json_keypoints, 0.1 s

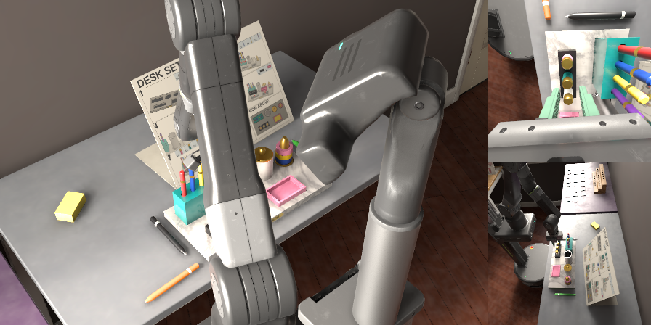R 405 -210 922, 0 -2 -100, 100 6 0, 32. Base. Camera -416 381 1926, 59 -45 -67, -62 -78 -2
{"arm": {"points": [404.7, -207.2, 1042.0, 378.7, -211.5, 922.1, 430.6, -208.4, 922.0]}, "base": [0.0, 0.0, 0.000]}

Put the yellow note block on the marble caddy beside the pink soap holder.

{"arm": {"points": [418.5, -148.2, 1051.4, 378.3, -158.6, 931.6, 459.3, -145.7, 931.4]}, "base": [0.1, -0.1, 0.000]}
